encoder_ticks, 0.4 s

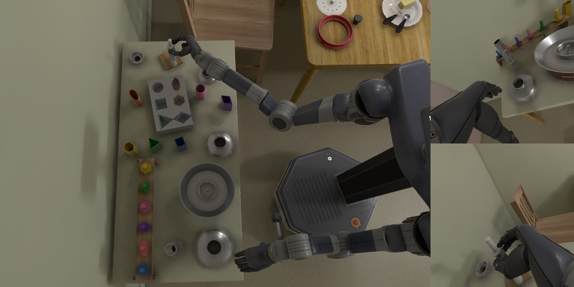R joints 29 52 30 48 131 29 -78, 600 -726 153, 82 -36 -44, -40 -92 0, 23, tips 15 27 124, 23 65 125, 6 65 125, -10 40 60, -21 39 54. L joints -8 39 -6 98 -5 -101 11, 552 115 161, 0 0 -100, -100 0 0, 96, tips 15 12 123, 21 -106 124, 4 -106 125, -13 -107 122, -28 -104 102. Torso joints 522. Base. Camera 675 33 1499, -8 -24 -97, -95 31 1
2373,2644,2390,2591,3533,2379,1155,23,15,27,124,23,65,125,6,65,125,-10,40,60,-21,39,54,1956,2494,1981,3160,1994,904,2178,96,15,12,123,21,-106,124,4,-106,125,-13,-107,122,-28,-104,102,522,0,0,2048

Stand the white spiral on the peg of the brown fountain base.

2366,2674,2386,2639,3587,2443,1081,7,18,52,116,22,52,121,6,54,121,-10,41,57,-21,41,52,1956,2493,1981,3160,1995,904,2178,96,15,12,123,21,-106,124,4,-106,125,-13,-107,122,-28,-104,102,522,0,0,2048
